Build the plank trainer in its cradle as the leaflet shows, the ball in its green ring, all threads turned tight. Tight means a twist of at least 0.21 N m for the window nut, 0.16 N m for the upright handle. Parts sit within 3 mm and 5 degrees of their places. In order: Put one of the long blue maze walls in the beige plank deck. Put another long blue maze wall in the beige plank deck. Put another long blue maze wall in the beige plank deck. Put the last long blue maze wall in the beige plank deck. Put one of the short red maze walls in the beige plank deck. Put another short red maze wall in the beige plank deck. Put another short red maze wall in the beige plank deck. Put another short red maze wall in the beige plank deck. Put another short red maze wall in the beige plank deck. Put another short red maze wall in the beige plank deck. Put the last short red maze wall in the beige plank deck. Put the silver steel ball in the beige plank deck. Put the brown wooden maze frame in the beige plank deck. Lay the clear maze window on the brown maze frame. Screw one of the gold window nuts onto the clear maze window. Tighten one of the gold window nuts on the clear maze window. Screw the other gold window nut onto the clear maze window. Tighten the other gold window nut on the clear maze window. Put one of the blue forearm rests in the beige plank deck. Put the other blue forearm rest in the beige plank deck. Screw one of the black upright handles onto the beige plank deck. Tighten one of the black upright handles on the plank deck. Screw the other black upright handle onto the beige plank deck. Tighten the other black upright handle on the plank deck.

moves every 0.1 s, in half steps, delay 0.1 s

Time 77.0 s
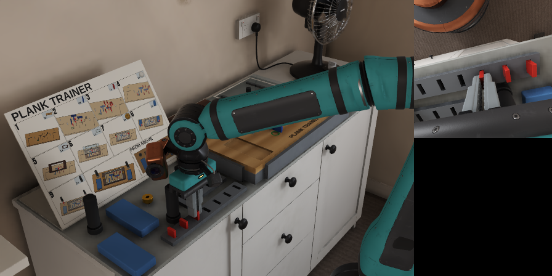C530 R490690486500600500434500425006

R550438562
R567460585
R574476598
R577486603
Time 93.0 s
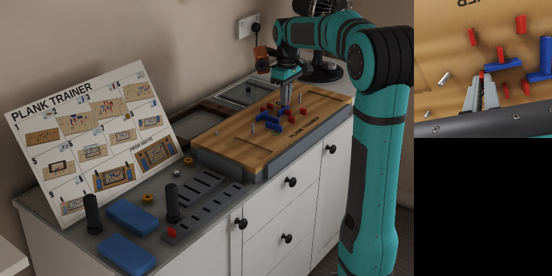C530 R560683607500600500434500424006

R500508497
hold
hold
R500498497
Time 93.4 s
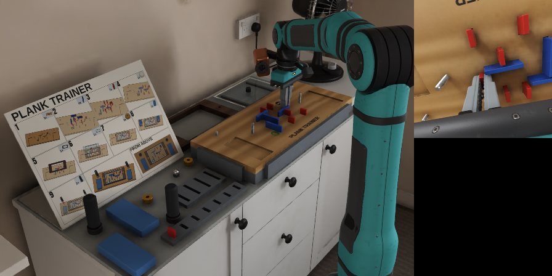C530 R560685607500600500434500424006

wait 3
R499498498500500500510
R499498498500500500509
hold
hold
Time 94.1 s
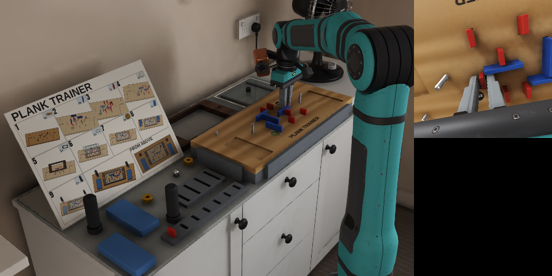C530 R559685607500600500434500424015

R500490497
R499464496
R493440485
R474434454
R454448421
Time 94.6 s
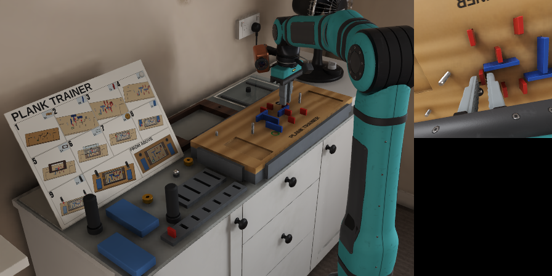C530 R559678605500600500434500424015

R440466396
R433482387
R431492385
R430496384500500500505
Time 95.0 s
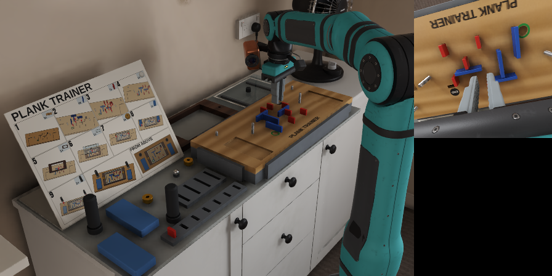C530 R548673587500600500434500424015

R432494384
R432494385
R431494385
R432494385
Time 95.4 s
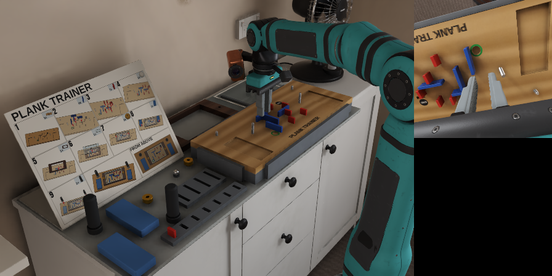C530 R536672567501600501434501424020

R432494385
R433494383
R430494383
R430494383
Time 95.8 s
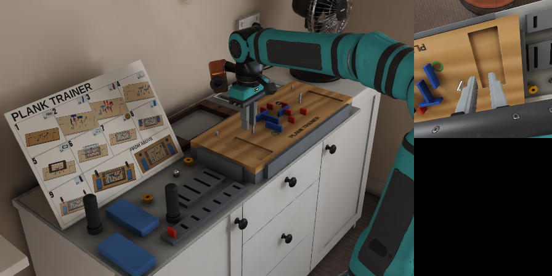C530 R523671546501600501434501424020

R432494385
R432494384
R432494384
R431494386
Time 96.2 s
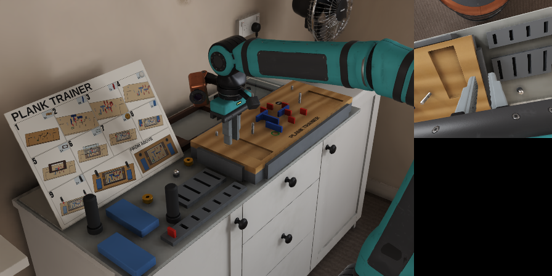C530 R511670526501600501434501424020

R431496385
R429494384
R431494383
R431494382
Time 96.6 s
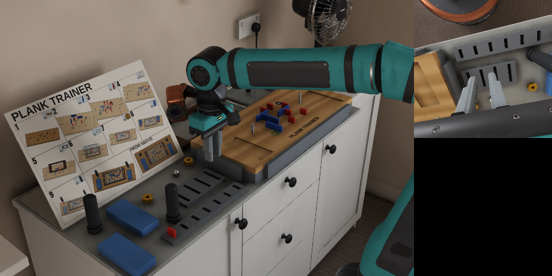C530 R500670508501600501434501424020

R430496383
R429498384
R432508388
R437528394
